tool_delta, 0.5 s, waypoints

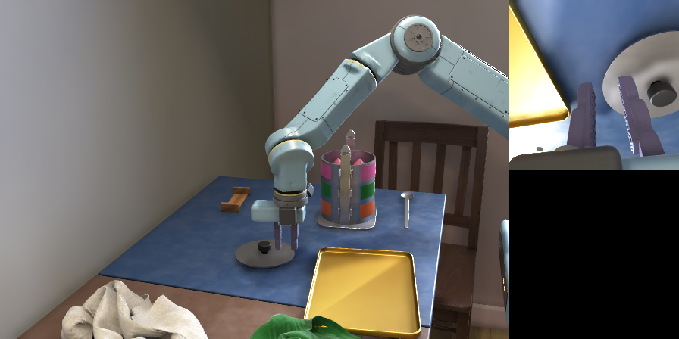R 54 509 1039, 0 100 0, -97 0 22, 21. Camera 566, -1 32 95, 100 4 0

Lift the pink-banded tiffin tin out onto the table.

R547444515501500498494
